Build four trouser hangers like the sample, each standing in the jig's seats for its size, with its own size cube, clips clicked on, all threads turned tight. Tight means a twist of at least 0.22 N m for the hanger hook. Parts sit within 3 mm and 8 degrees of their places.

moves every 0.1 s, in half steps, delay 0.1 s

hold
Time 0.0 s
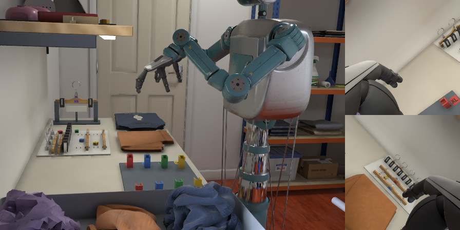C512 R499557732500600500404500472096t515488623i521606624m504606625e553533802 L484553617500600500596500528096t515512623i521394624m504394625e561547598

hold
Re496504501 Le496504501
R498500500
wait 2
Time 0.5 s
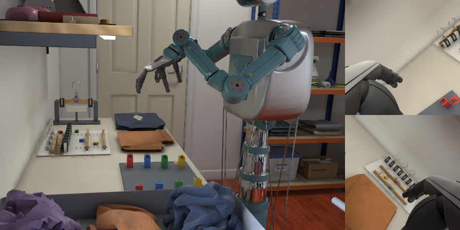C512 R498557732500600500404500471096t515488623i521606624m504606625e552533802 L484553617500600500596500528096t515512623i521394624m504394625e561547598

hold
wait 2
B500500501
B499498505
B498496511
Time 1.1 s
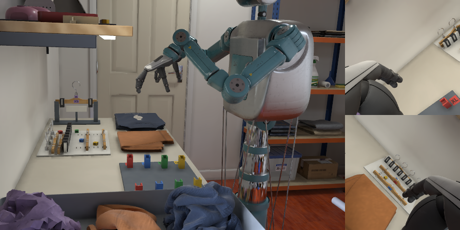C512 R498557732500600500404500471096t515488623i521606624m504606625e552533802 L484553617500600500596500529096t515512623i521394624m504394625e561547598

B498493519
B497490526
B496488534
B495486540
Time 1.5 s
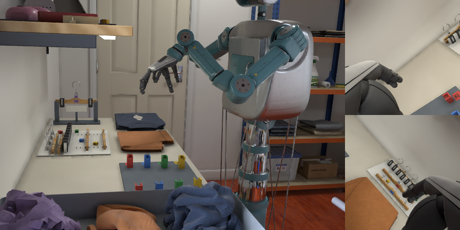C512 R495557729500600500406500465096t515488623i521606624m504606625e546533802 L489553613500600500594500535096t515512623i521394624m504394625e566547599

B495483546
B494481552
B493479558
B493477563
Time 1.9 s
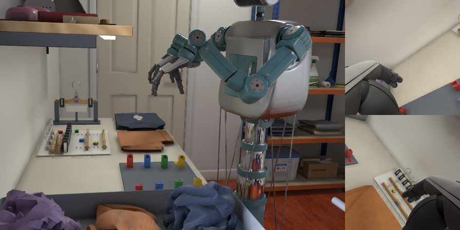C512 R490557720500600500412500452096t515488623i521606624m504606625e530533800 L501553604500600500588500548096t515512623i521394624m504394625e578547602

B493475568
B492474572
B492473575
B492471578
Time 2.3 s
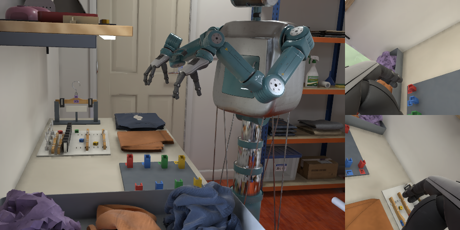C512 R485557708500600500423500437096t515488623i521606624m504606625e508533793 L517553596500600500577500563096t515512623i521394624m504394625e595547609

B491470580
B491470581
B491470582
B492470583
